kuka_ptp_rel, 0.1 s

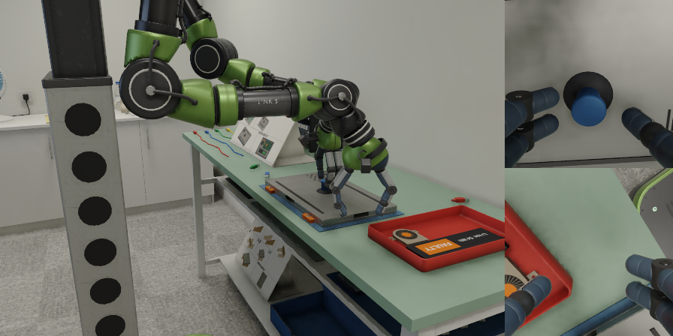R joints 9 -19 109 -17 -53 -153, 396 -299 87, 0 0 -100, -86 51 0, 57, tips 0 -38 145, 12 36 147, -12 36 147. L joints -41 22 58 -35 -102 -58, 478 -37 62, 2 2 -100, 15 99 2, 48, tips 0 34 145, 12 -31 147, -12 -31 146. Torso joints 773. Base. Camera -116 -947 423, 36 88 -30, 92 -38 -1

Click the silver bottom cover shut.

R: GRIP(57.8)
L: PTP_REL {A1 0.00, A2 -0.46, A3 3.77, A4 -0.62, A5 -2.70, A6 -2.03}
L: GRIP(69.0)
